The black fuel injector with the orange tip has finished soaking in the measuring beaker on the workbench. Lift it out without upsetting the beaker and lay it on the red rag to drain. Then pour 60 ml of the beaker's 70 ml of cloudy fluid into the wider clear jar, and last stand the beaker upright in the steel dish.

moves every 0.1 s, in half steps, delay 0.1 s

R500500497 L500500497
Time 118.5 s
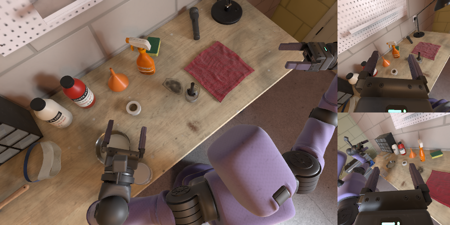C570 R572618330401507509511531595068e623664300 L472617284509507599592538489068e449665229

R501494496e505490497 L501494496
R501480496e513474490 L501480496e499482507
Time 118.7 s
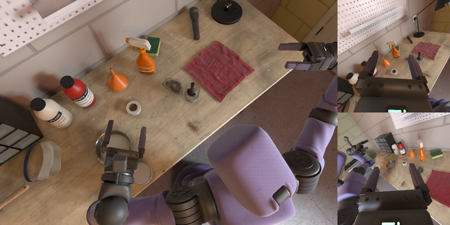C570 R572618330401507509511531594068e623664300 L472617284509507599592538489068e449666229

R502462497e514456488 L502464497e500466510
R502452497e513444490 L502452497e499454504
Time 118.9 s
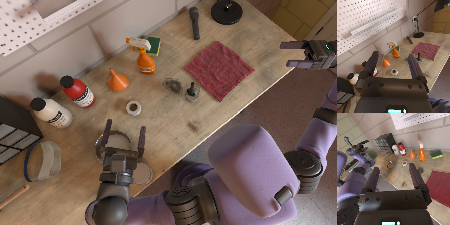C570 R572615330401507509511531594068e625661299 L472614284509507599592538489068e449664229

R501450496e509442492 L501448496e499450502
R500452497e508446493 L500452497e500454503
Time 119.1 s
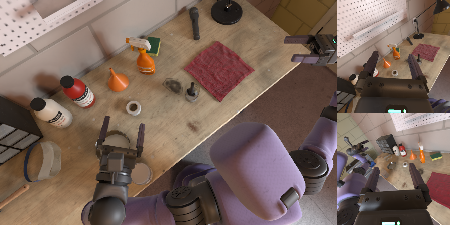C570 R572609330401507509511531595068e627655298 L472609283509507599592538489068e449658230

R501456498e508450493 L500456497e501458506
R501460498e506454492 L501460498e501464506
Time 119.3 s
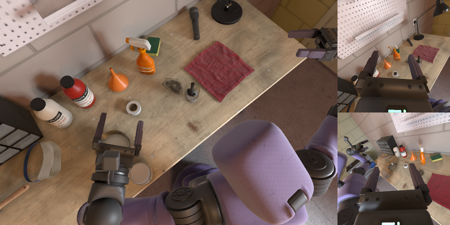C570 R572604330401507509511531595068e628649297 L472603283509507599592538489068e448653230

R501472498e509462489 L501470498e505476509
Re507478491 Le504492511
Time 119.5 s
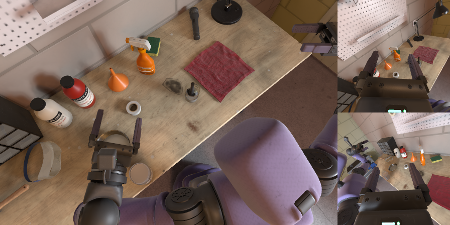C570 R572600330401507509511531595068e629643296 L472599284509507599592538489068e449648230

hold
hold
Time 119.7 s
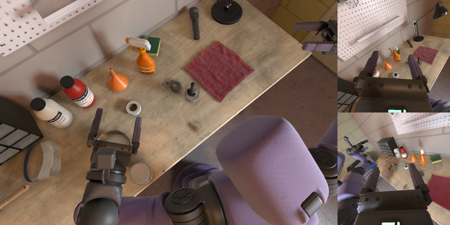C570 R572599330401507509511531594068e630641294 L472599284509507599592538489068e449647232

hold
hold
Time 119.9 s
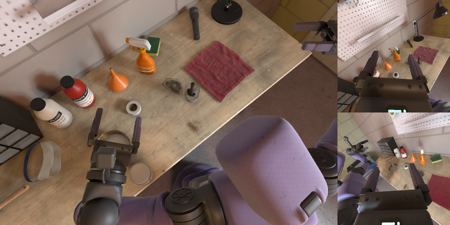C570 R572599330401507509511531594068e630641294 L472599284509507599592538489068e449647232

R497506498501500498500
R490518500501502496500
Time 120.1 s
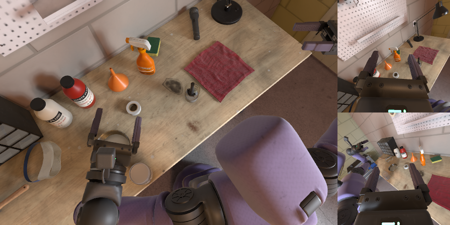C570 R572599330401507509511531595068e630641294 L472599284509507599592538489068e449647232

R480536502501502493500
R472554506503504490500
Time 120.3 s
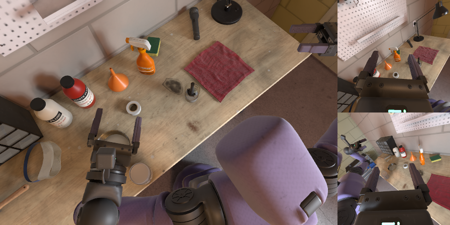C570 R571602330401510510512530594068e630642294 L472599284509507599592538489068e449647232

R465574508504506485500
R459586511505506481500
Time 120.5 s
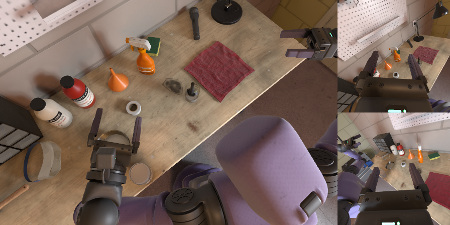C570 R567609332402514512515529595068e630644293 L472599284509507599592538489068e449647232

R456592511505506481500
R455594513505506481500
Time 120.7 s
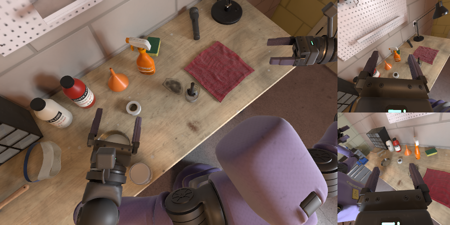C570 R562619333403521514519526595068e630647292 L472599284509507599592538489068e449647232

R455594513503506480500
R456594511503506480500
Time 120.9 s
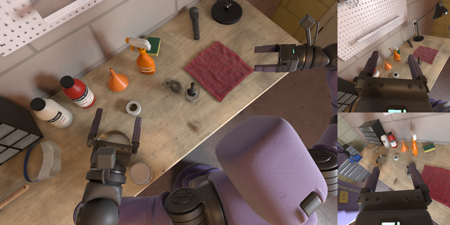C570 R557630335405527517523523595068e629650291 L472599284509507599592538489068e449647232

R456594511505508481500
R457594512505508481500
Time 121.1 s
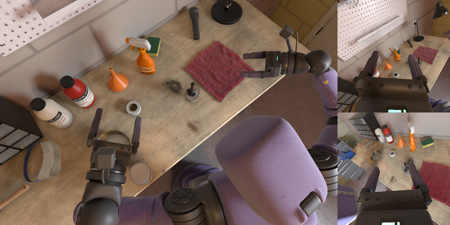C570 R551641337408534519527519594068e628652291 L472599284509507599592538489068e449647232

R456592514503506480500
R456592514503506480500
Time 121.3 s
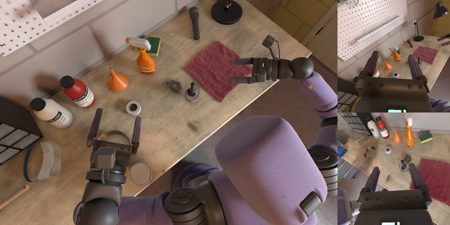C570 R546652338411540522531516594068e626655292 L472599284509507599592538489068e449647232

R456594514505508481500
R456594514505508481500
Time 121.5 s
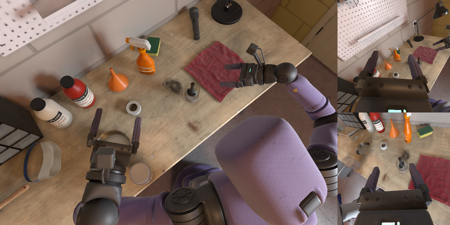C570 R541662340415546525534512593068e622658293 L472599284509507599592538489068e449647232

R459592514504508478500
R462588513503508480500
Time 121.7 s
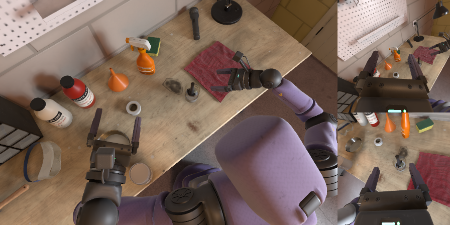C570 R536673342419552528537508593068e618662294 L472599284509507599592538489068e449647232

R466576511502506484500
R473562509503504487500
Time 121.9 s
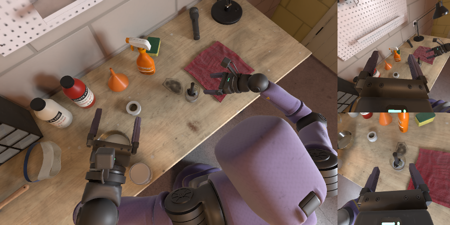C570 R532682343424557530540504592068e613666295 L472599284509507599592538489068e449647232

R482542506503504490500
R492524504502504494500
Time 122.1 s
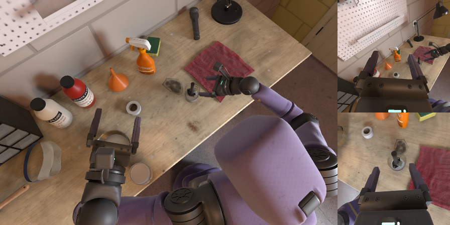C570 R528689344427560532541501591068e609669296 L472599284509507599592538489068e449647232

R497510500
hold
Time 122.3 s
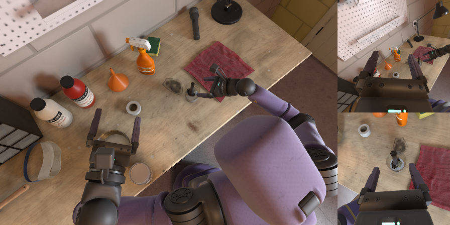C570 R527691345428561533542500591068e607670296 L472599284509507599592538489068e449647232

hold
hold
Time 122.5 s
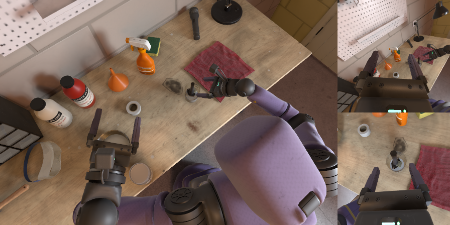C570 R527691345428561533542500591068e606670296 L472599284509507599592538489068e449647232

hold
R504498498
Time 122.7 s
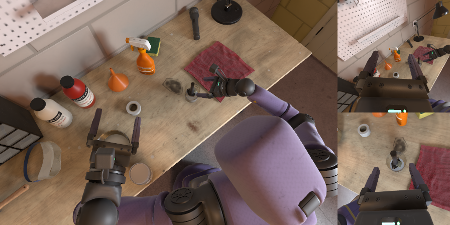C570 R527691345428561533542500591068e606670296 L472599284509507599592538489068e449647232

R505496497
hold
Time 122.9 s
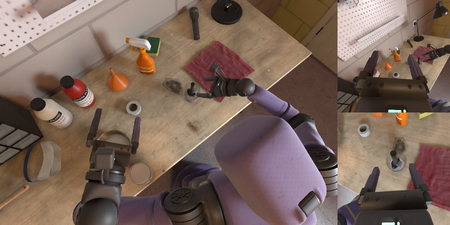C570 R528691345428561533542500591068e606670296 L472599284509507599592537489068e449647232

hold
hold
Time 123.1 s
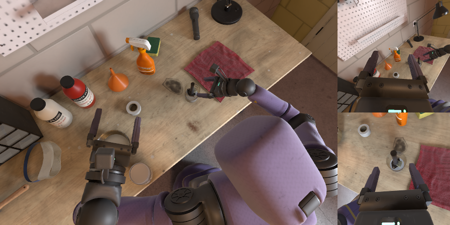C570 R528690344428561533542500591068e607670296 L472599284509507599592538489068e449647232

R497504500500500500472
R489512504
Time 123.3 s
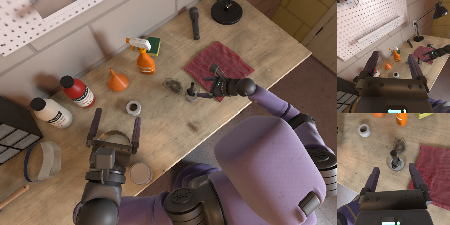C570 R528691345428561533542500591068e607670296 L472599284509507599592538489068e449647232

R480520510
R472526513
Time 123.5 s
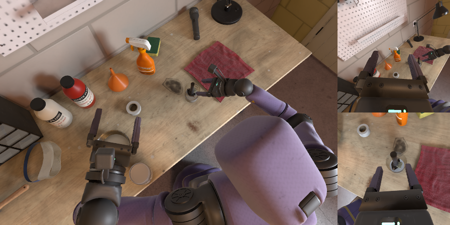C570 R526693345428561533542500591045e605670296 L472599284509507599592538489068e449647232

R470526512
R473524512501500498500
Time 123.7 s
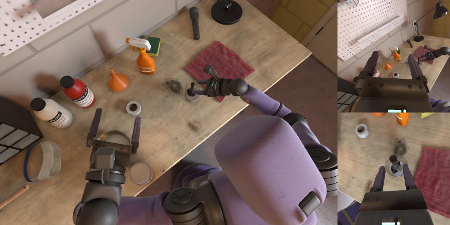C570 R522696347428561533542500591040e601671297 L472599284509507599592538489068e449647232

R481520508
R488512506500500500500
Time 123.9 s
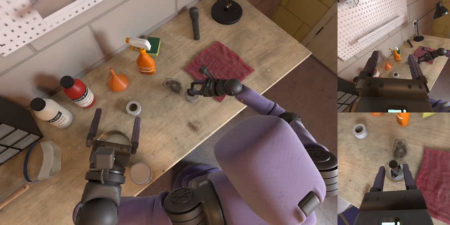C570 R519699349429562533542500591040e597672297 L472599284509507599592537489068e449647232

hold
R501500498
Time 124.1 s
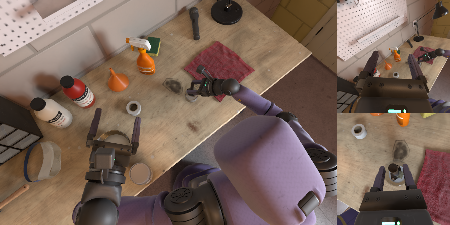C570 R517700349429562533542500591040e595672298 L472599284509507599592538489068e449647232

R502498497500500500460
hold
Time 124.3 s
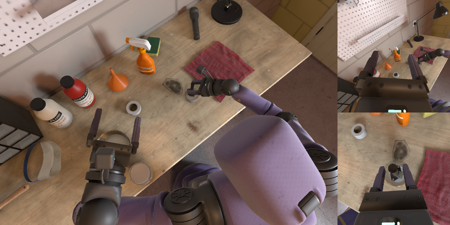C570 R517700349429562533542500591040e595672298 L472599284509507599592538489068e449647232

hold
hold
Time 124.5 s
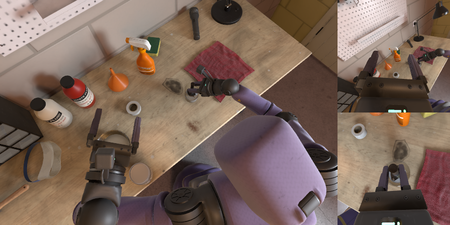C570 R517700349429562533542500591016e595672298 L472599284509507599592538489068e449647232

hold
hold
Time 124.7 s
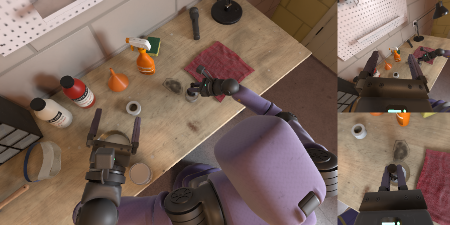C570 R517700349429562533542500591014e595672298 L472599284509507599592538489068e449647232

hold
hold
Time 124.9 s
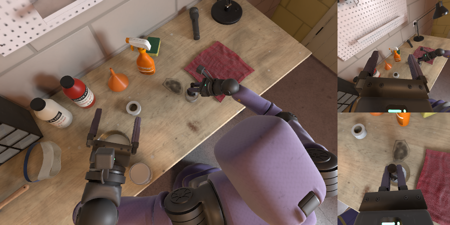C570 R517700349429562533542500591014e595672298 L472599284509507599592538489068e449647232

R504490498
R504478498
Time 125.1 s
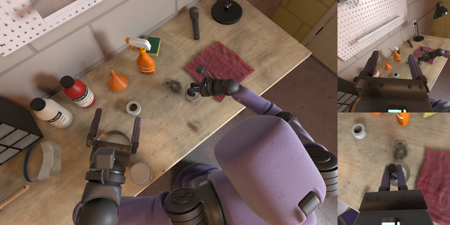C570 R517700349429562533542500591014e595672298 L472599284509507599592538489068e449647232

R502462497
R501448498
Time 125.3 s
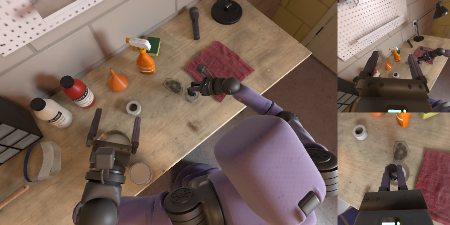C570 R517697349429562533542500591014e595671298 L472599284509507599592538489068e449647232

R503440500
R504436498
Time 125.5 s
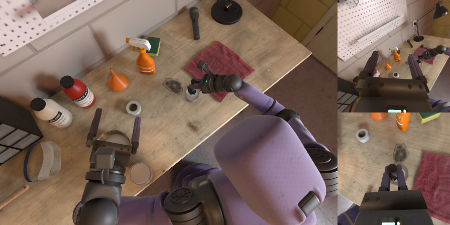C570 R517691349429562533542500591014e596670300 L472599284509507599592538489068e449647232

R502438497
R502442497
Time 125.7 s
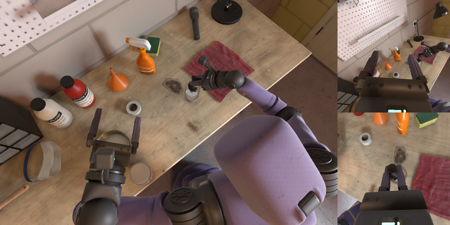C570 R518684349429562533542500591014e596668301 L472599284509507599592538489068e449647232

R501456498
R501472498
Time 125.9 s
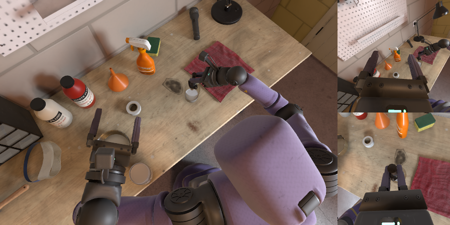C570 R518678349429562533542500591014e596665303 L472599284509507599592538489068e449647232

R502486497
R504494498
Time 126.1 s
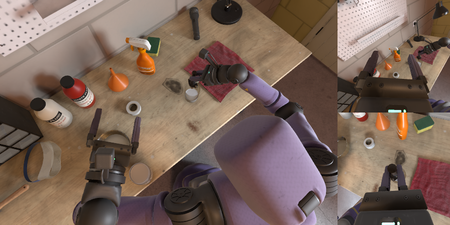C570 R517676349429562533542500591014e596664304 L472599284509507599592538489068e449647232

hold
hold
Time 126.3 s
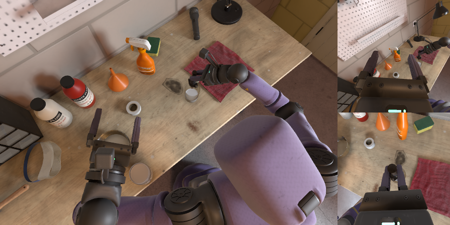C570 R517676349429562533542500591014e596664304 L472599284509507599592538489068e449647232

R506500499501498498500
R510500500504496495500
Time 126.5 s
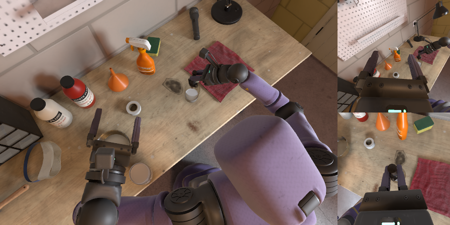C570 R517676349429562533541500591014e596664304 L472599284509507599592538489068e449647232

R516500502507492488500
R522502507508488481500
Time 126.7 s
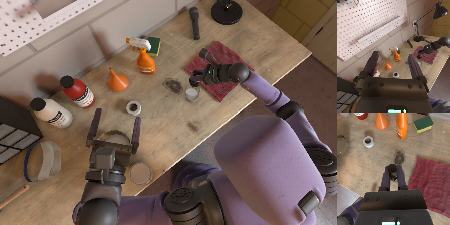C570 R519676350430564532539497592014e596664304 L472599284509507599592538489068e449647232

R528504509509484476500
R533506510511482473500 L503500500
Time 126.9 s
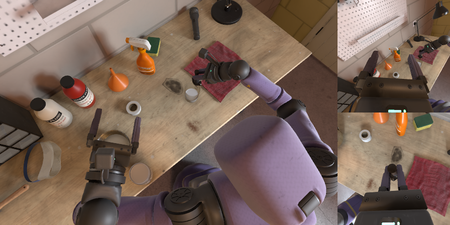C570 R521677351434569531534491594014e597662306 L472599284509507599592538489068e449647232

R536506513512480471500 L503506505
R536506513512480471500 L506514512497502500500
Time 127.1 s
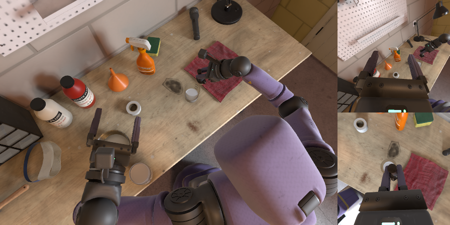C570 R524677352439574529526483595014e597659307 L472599284509507599592538489068e449647232

R536508513513480470500 L507526523493504499500
R536510513513480470500 L509540537491504498500
